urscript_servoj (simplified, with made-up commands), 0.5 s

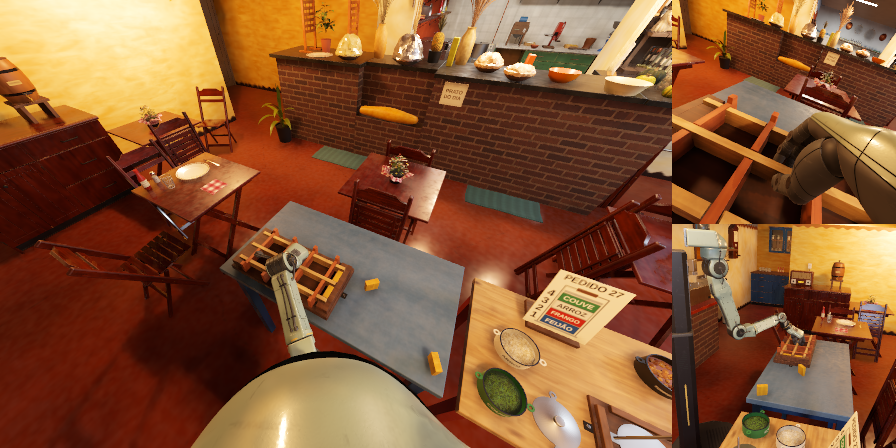R joints -15 13 90 -21 -67 59, 690 116 65, 20 23 -95, 81 -59 3, 12, tips 20 40 148, 31 71 150, 8 71 150, -14 51 67. Torso joints 745. Base. Head -7 46. Camera 110 -10 887, 69 -8 -72, -12 -99 0
servoj([-0.2614, 0.2282, 1.5750, -0.3732, -1.1644, 1.0280])
rq_move(230)
set_thumb([0.020, 0.040, 0.148])
set_index([0.031, 0.071, 0.150])
set_middle([0.008, 0.071, 0.150])
set_ring([-0.014, 0.051, 0.067])
set_torso([0.745])
set_base([0.000, 0.000, 0.0000])
set_head([-0.1215, 0.8031])

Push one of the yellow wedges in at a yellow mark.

servoj([-0.2596, 0.2292, 1.5934, -0.3691, -1.1815, 1.0189])
rq_move(205)
set_thumb([0.020, 0.035, 0.148])
set_index([0.031, 0.078, 0.150])
set_middle([0.008, 0.077, 0.150])
set_ring([-0.014, 0.048, 0.079])
